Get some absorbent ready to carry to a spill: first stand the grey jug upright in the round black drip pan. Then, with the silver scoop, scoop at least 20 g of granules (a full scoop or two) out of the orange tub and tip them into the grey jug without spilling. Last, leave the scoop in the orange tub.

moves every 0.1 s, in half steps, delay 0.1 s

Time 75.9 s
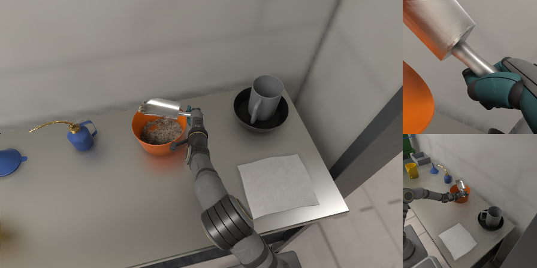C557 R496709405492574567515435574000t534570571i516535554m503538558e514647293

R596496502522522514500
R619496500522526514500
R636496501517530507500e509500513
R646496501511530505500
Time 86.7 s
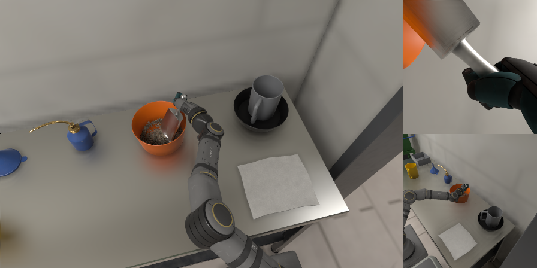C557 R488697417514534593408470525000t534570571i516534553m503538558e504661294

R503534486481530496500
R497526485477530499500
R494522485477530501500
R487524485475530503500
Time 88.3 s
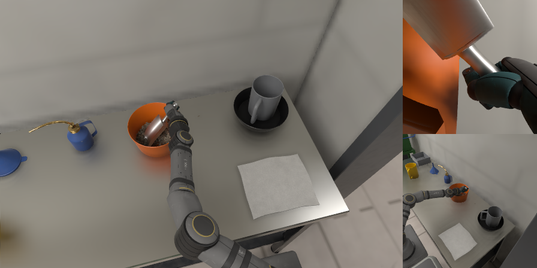C557 R481713418530558576433457560000t534570571i516534553m503538558e497677292

R505502511526482523500
R507498510525482526500e497562507
R508496512521482527500
R511494512514484531500
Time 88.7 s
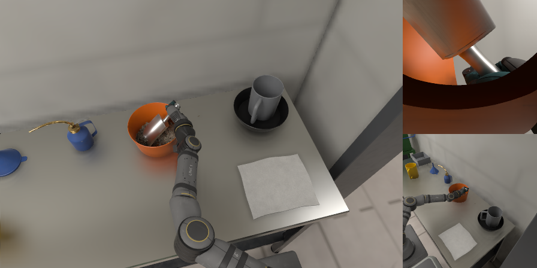C557 R480713420515550585434441546000t534570571i516534553m503538558e496686292

R512496511506488533500
R514498510497490534500
R513502508489492534500
R513504508484494533500
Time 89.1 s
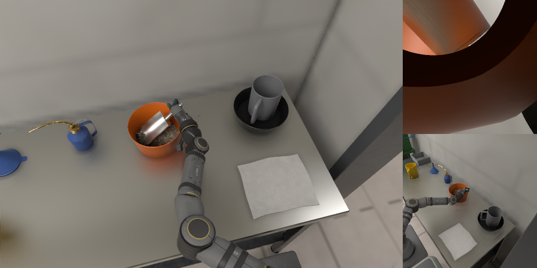C557 R481713421502548588441430540000t534570571i516534553m503538558e498687295

R511508509478492532500
R508508512478490532500
R505506514480484531500
R500500514482482530500
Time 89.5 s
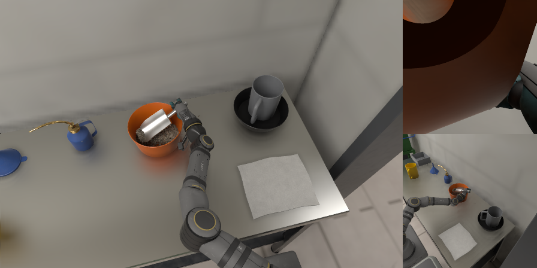C557 R482714422490555583452425545000t534570571i516534553m503538558e500683299

R500496514482480530500
R503488515482482530500
R506482515481484532500
R506476515481486532500e532486529
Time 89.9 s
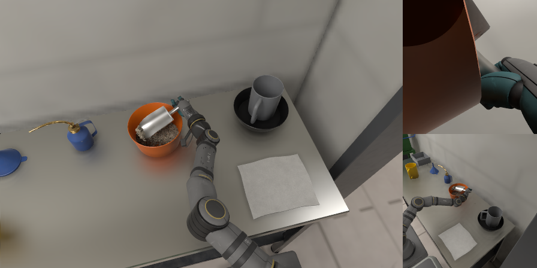C557 R482715424473560575459422548000t534570571i516534553m503538558e506680305

R507474514481488532500
R506472515480488531500
R507472514480488531500
R507476514482490527500
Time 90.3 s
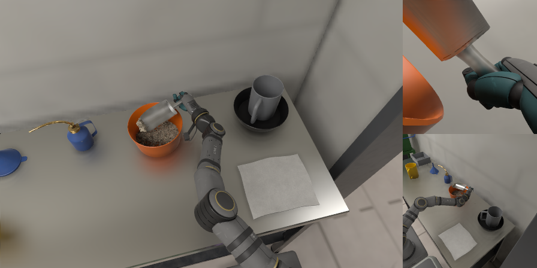C557 R482711427458561567469421553000t534570571i516534553m503538558e511677309

R508480512484490523500
R505486507
R503490505494496509500
R503496501
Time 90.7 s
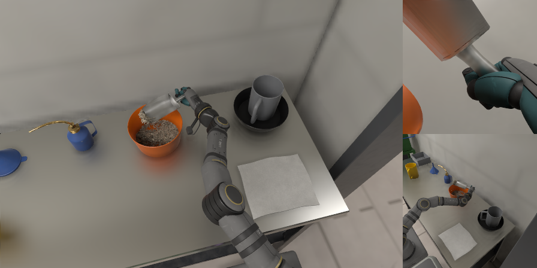C557 R482708428447561559476422558000t534570571i516534553m503538558e515676313

hold
R502498499
hold
hold
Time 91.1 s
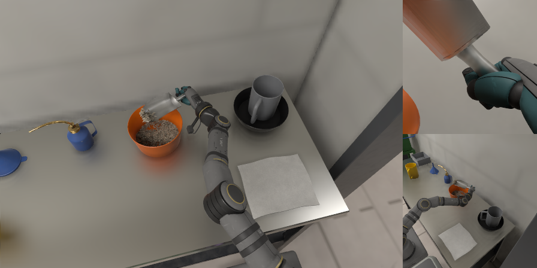C557 R482708428446560559477422559000t534570571i516534553m503538558e516676313

hold
hold
hold
hold
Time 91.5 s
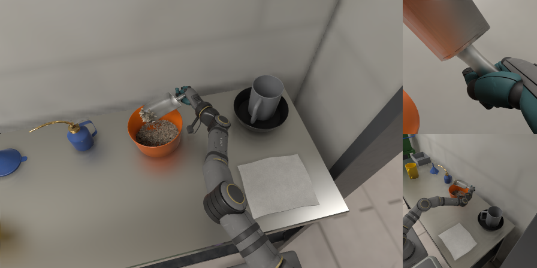C557 R482708428446560559477422559000t534570571i516534553m503538558e516676313

R515500497498504501500
R530498494494510502500
R553498488491518504500
R571496483486524505500
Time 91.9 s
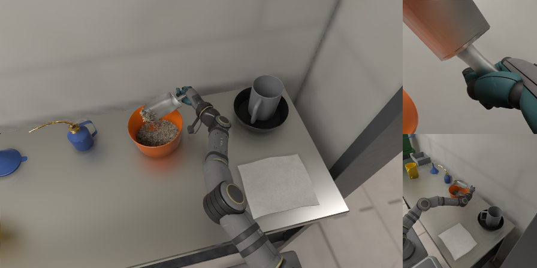C557 R484708428447560559478423559000t534570571i516534553m503538558e515675312

R592496478483532504500e481452469
R608496474482538505500e482450466
R623496471482544505500
R634494469485548506500
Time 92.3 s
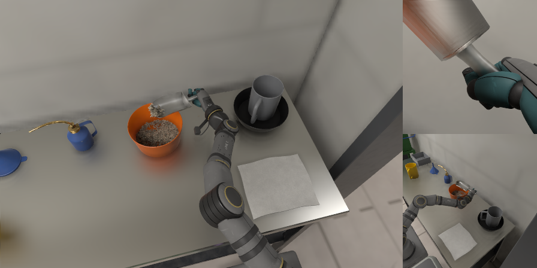C557 R496708425454564562489427567000t534570571i516534553m503538558e513669308

R636494465489550502500
R635492463494552502500e483470465
R633492464497552499500e477484467
R633492464497552499500
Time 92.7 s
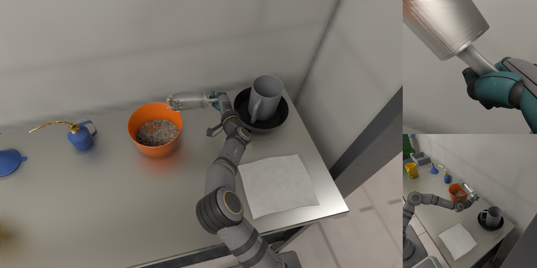C557 R517707420469567568509431572000t534570571i516534553m503538558e511661303

R633492464500554500500
R633492464500554500500
R631492465500554500500
R633492467500554500500
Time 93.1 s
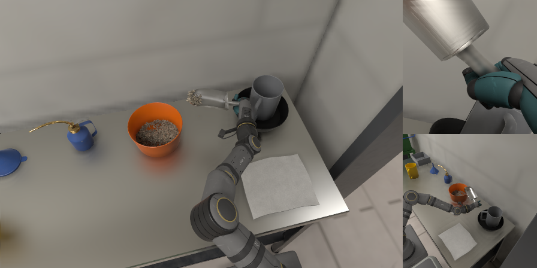C557 R538706415489567573529432567000t534570571i516534553m503538558e508660299

R629496469500554500500e476544497
R629500472501554497500e477560506
R626504474501554497500
R623506478502554496500
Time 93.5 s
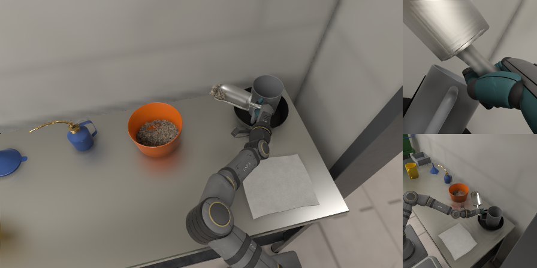C557 R558706410510567573546432557000t534570571i516534553m503538558e505665298

R622508479502552496500
R620510480502552496500
R620510483504552495500
R619508486503552491500
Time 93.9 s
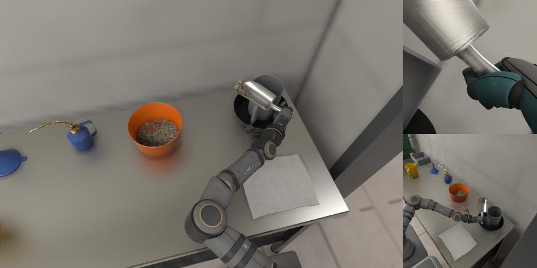C557 R578707406531566568559430541000t534570571i516534553m503538558e503678302

R612496493504546481500
R599480500504536471500
R572462506500522461500
R543450514495508455500
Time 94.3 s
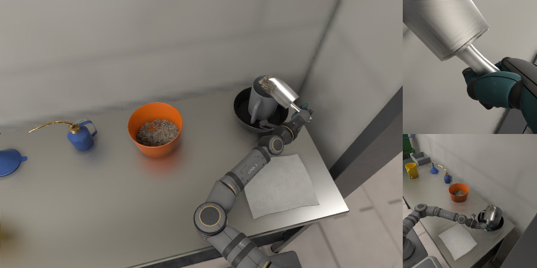C557 R596706404552562559561425525000t534570571i516534553m503538558e509699307

R520440518491496452500
R506434520488490450500
R500432522486488451500
R499432520486488451500
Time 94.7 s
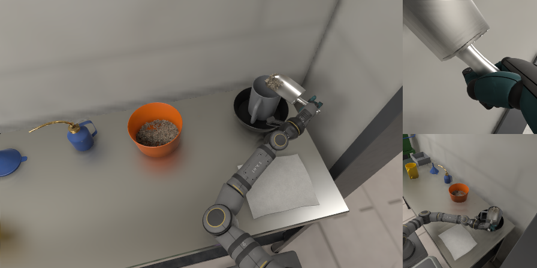C557 R602696407568547556538412528000t534570571i516534553m503538558e516710310

R499432520486486451500
R499432520486486451500
R499430520486486451500
R500430522487486453500
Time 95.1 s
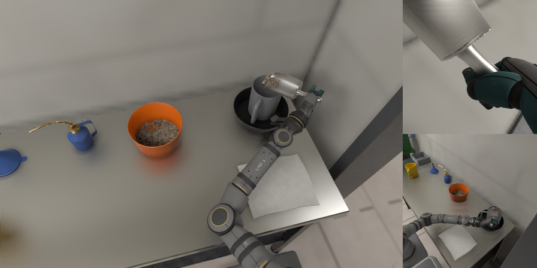C557 R602686410574535557516408536000t534570571i516534553m503538558e519712311

R498432521487486453500
R493434522487486453500
R483442524487486453500e533510513
R469448526486486451500e528504512
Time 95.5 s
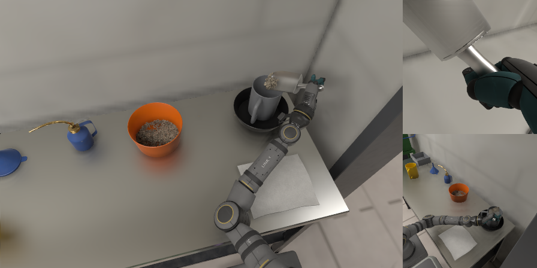C557 R602675413577520560489410543000t534570571i516534553m503538558e525714313

R459454528486486451500e520496511
R454456529486486451500e510486510
R453456530487486453500e504476512
R453456530487486453500e500466514
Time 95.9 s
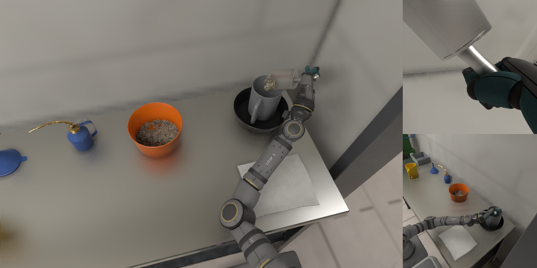C557 R596667418576505565464420548000t534570571i516534553m503538558e528714315

R453456530487486453500e496456515
R450458530486486451500e493450515
R447466529484486453500e491452511
R442474528484486453500e490452510
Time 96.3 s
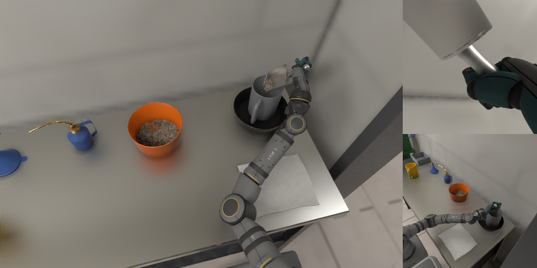C557 R588660423570489571439439551000t534570571i516534553m503538558e527706318

R437482529484486453500e487452506
R434486528487486453500e492460506
R432490528487486453500e493464505
R432490528487486453500e498470504
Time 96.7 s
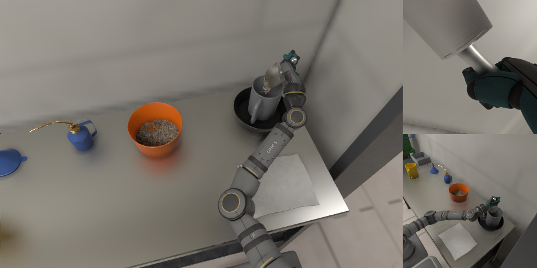C557 R579657427562479576424458550000t534570571i516534553m503538558e526701319

R432494528484486453500
R432498525484486453500
R432508525484488453500
R431516523484488453500
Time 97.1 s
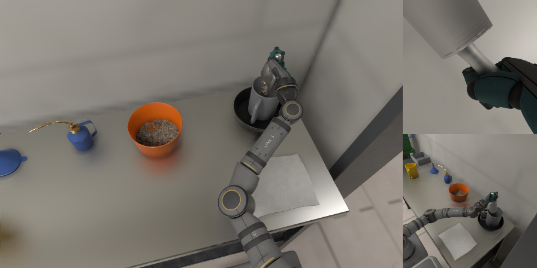C557 R568655432549471582413483546000t534570571i516534553m503538558e526697319

R432520520484488453500e502492503
R433522519485486454500e501490502
R439518518488488457500e502488503
R447516515489488464500
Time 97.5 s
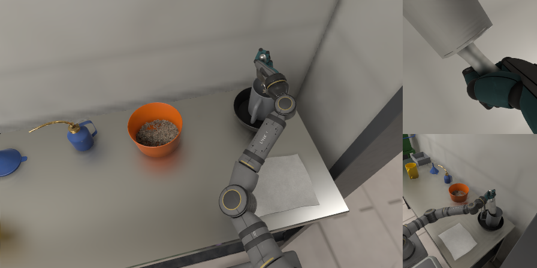C557 R556658436536467587409510541000t534570571i516534553m503538558e527696320

R459512511491492472500
R470508509492494478500
hold
R492500503
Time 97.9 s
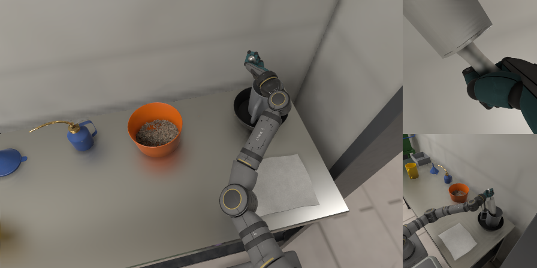C557 R548661438525466591411528535000t534570571i516534553m503538558e527695320

R498500501
hold
hold
hold
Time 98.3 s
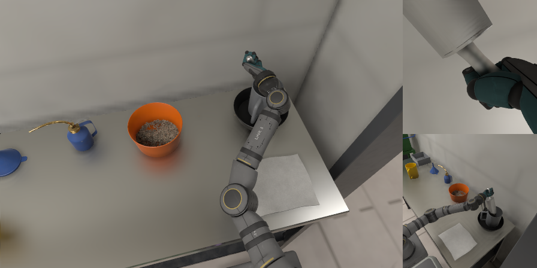C557 R547661438524466591411530535000t534570571i516534553m503538558e527695320

hold
hold
hold
hold
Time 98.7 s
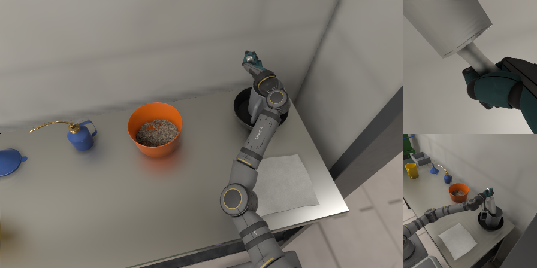C557 R547661438524466591411530535000t534570571i516534553m503538558e528695320

hold
hold
R511494502499502506500
R525488505497504514500
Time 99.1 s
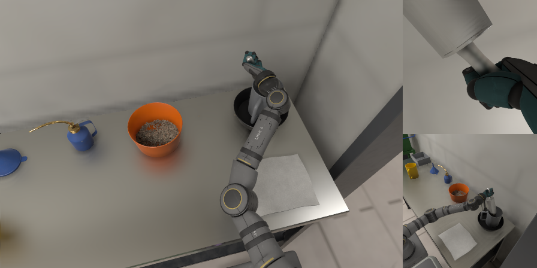C557 R547661438524466591411530535000t534570571i516534553m503538558e528695320

R546478510495508525500
R560472512494510533500
R571466514492512542500
R576464515492514545500
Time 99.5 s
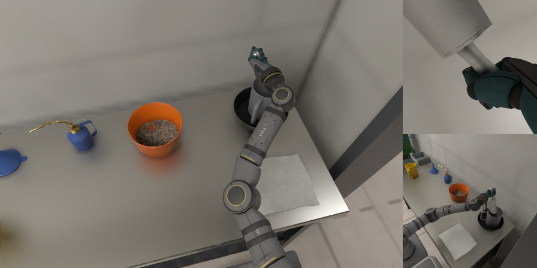C557 R554658440532472591409519538000t534570571i516534553m503538558e529692321

R580462518491516547500
R582462516491516547500
R582462516492516549500
R582462516492516549500e557454509
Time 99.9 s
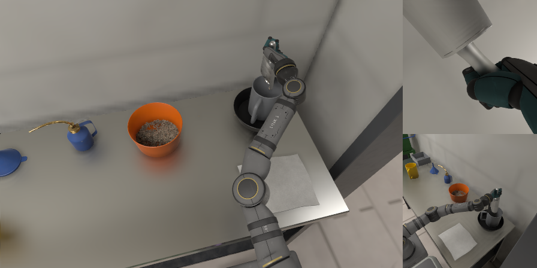C557 R567653443544485588410498544000t534570571i516534553m503538558e535684323

R581464515492516549500
R573470511491514547500
R553488500491514547500
R528506488491514547500
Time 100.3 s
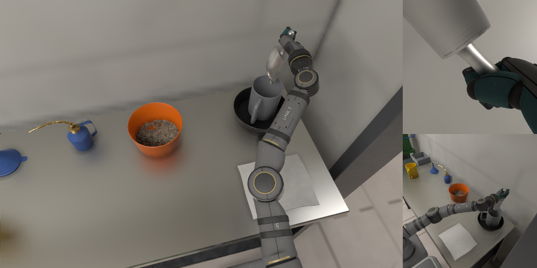C557 R579649445553502585418478552000t534570571i516534553m503538558e544677324

R509526477492516549500
R494538470492516549500
R489546466492516549500
R482550464491516547500e426500478
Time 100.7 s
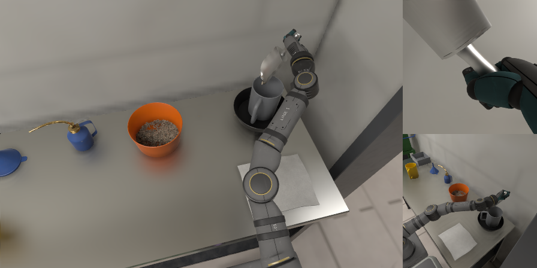C557 R581654441557521579432458560000t534570571i516534553m503538558e536675322

R458550461491514543500e418498469
R432550457492510537500e407502460
R400544457494504526500
R380538459
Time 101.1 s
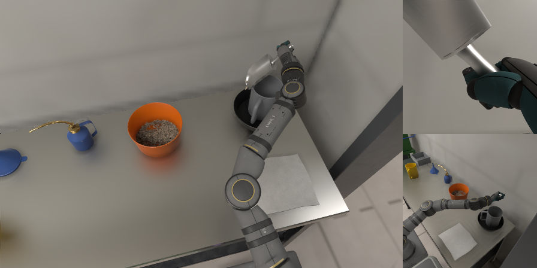C557 R574661435556535575444448565000t534570571i516534553m503538558e527675319

R366532461498498504500
R362528462498496501500e413516434
R360528463499494498500e421518431
R360526463e430520434
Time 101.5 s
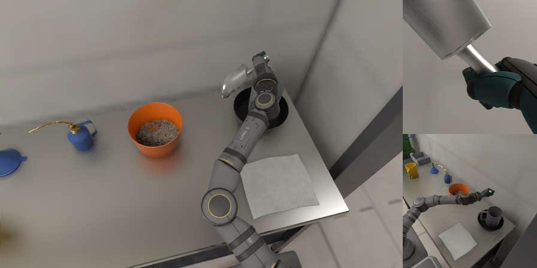C557 R554666429554538576446447565000t534570571i516534553m503538558e512677310

R361526464499494498500
R361526464
R361526464499494498500
R361526464
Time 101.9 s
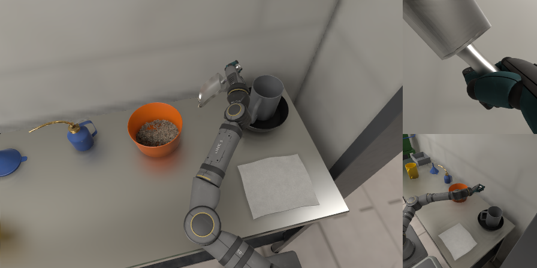C557 R532671424552537577443448563000t534570571i516534553m503538558e501680300

R367526465499494498500
R375524467
R396520472500496500500
R422514478
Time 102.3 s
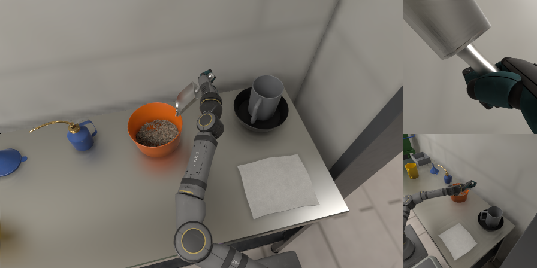C557 R509675418550537579441448562000t534570571i516534553m503538558e495678288

R452508487500498500500
hold
hold
hold
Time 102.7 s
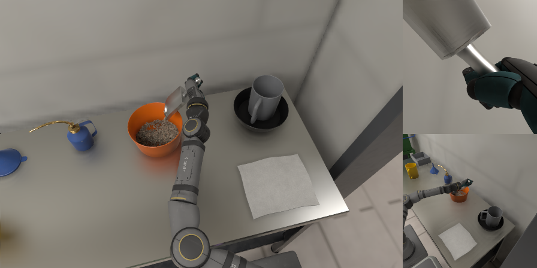C557 R503676417549536579440449561000t534570571i516534553m503538558e494678286

hold
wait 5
R493510497501500494500
R479522495503500486500
R462540490503502473500
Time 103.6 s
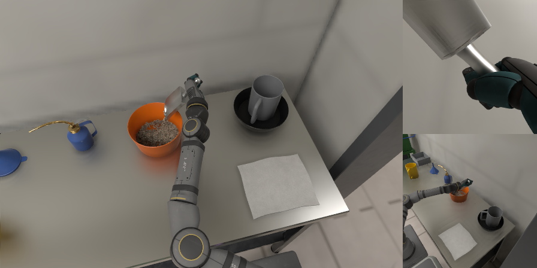C557 R503676417549536579440449561000t534570571i516534553m503538558e494678286

R448552488505502465500
R444560485504502461500
R447562486506502462500
R462566490504502468500
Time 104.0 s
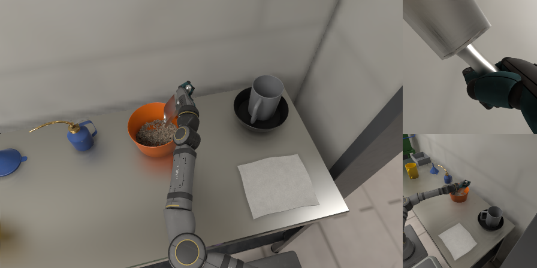C557 R496683415555526579433458561000t534570571i516534553m503538558e492685284

R477572494503502476500
R491568497500502490500
R500560500499500503500
R507546500499500516500
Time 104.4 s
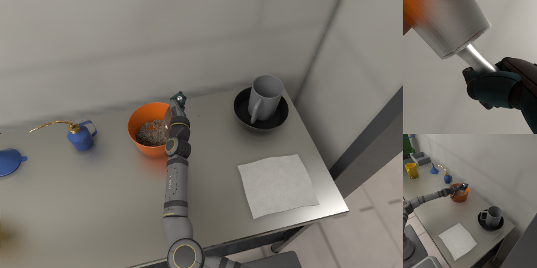C557 R491694414559516579428467561000t534570571i516534553m503538558e492694283

R513538501497500524500
R511538502496500529500
R504540502496500532500
R497540499496502532500
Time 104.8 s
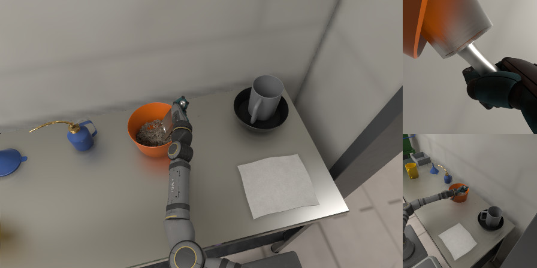C557 R492699413557523579432460561000t534570571i516535553m503538558e492697283

R492538498496502532500
R484538494497502534500
R474538491498502533500
R465538485497504531500
